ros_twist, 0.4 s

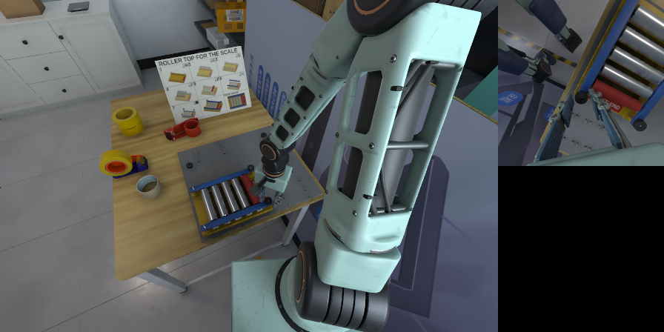R 327 43 84, 0 0 -100, 47 88 0, 37. Camera -6 131 734, 59 -3 -80, -6 -100 0

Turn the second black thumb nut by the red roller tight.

twist: {linear: {x: -0.001, y: 0.001, z: 0.000}, angular: {x: 0.01, y: -0.01, z: 0.23}}
gripper: {position: 0.023}
